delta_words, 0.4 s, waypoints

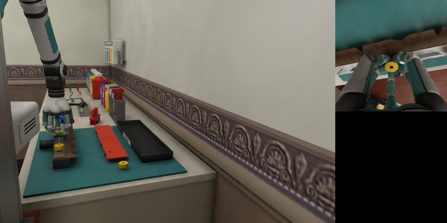R -426 340 1001, 0 100 0, -71 0 -70, 24, tips 0 -20 146, 20 -6 146, 11 17 147, -11 16 146, -18 -6 146. Camera 411, 1 23 97, 100 -3 0

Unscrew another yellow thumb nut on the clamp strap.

R up 1 near 1 ccw 36 open 2t500499500i501500500m500501500r500501500l499500500
